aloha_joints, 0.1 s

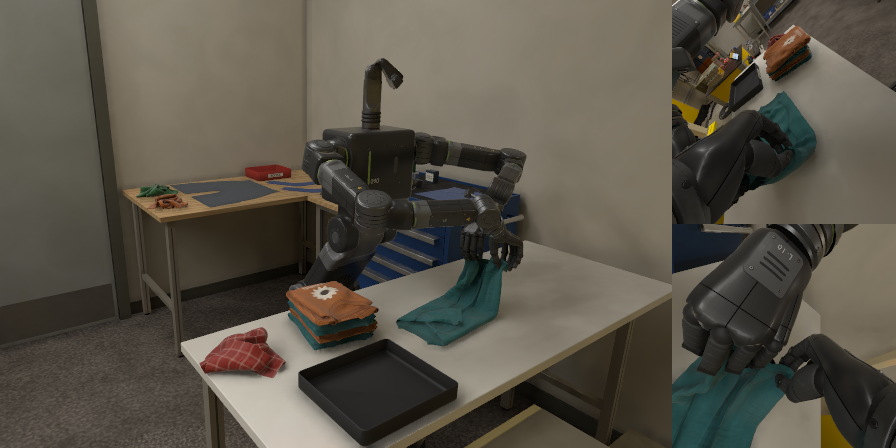R joints 73 10 -79 73 93 -56 -34, 479 113 943, 0 8 -100, 3 100 8, 0, tips 17 43 122, 22 58 125, 4 57 125, -13 52 122, -28 54 110. L joints 79 52 -91 114 97 -50 -31, 372 107 943, 0 0 -100, -6 100 0, 0, tips 16 -43 122, 21 -58 125, 4 -56 124, -13 -53 122, -28 -55 109. Torso joints 342. Base. Camera 1303 -1109 1482, -77 57 -29, 59 80 2
[1.376, 0.907, -1.593, 1.998, 1.689, -0.881, -0.536, 0.00, 0.016, -0.043, 0.122, 0.021, -0.058, 0.125, 0.004, -0.056, 0.124, -0.013, -0.053, 0.122, -0.028, -0.055, 0.109, 1.276, 0.182, -1.386, 1.275, 1.630, -0.969, -0.600, 0.00, 0.017, 0.043, 0.122, 0.022, 0.058, 0.125, 0.004, 0.057, 0.125, -0.013, 0.052, 0.122, -0.028, 0.054, 0.110, 0.342, 0.000, 0.000, 0.000]

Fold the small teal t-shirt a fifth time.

[1.417, 0.831, -1.584, 1.994, 1.660, -0.915, -0.436, 0.00, 0.017, -0.055, 0.117, 0.020, -0.047, 0.121, 0.004, -0.053, 0.122, -0.013, -0.053, 0.122, -0.028, -0.055, 0.109, 1.281, 0.255, -1.353, 1.334, 1.658, -0.994, -0.616, 0.00, 0.017, 0.055, 0.117, 0.021, 0.048, 0.121, 0.004, 0.053, 0.123, -0.013, 0.052, 0.122, -0.028, 0.054, 0.110, 0.342, 0.000, 0.000, 0.000]
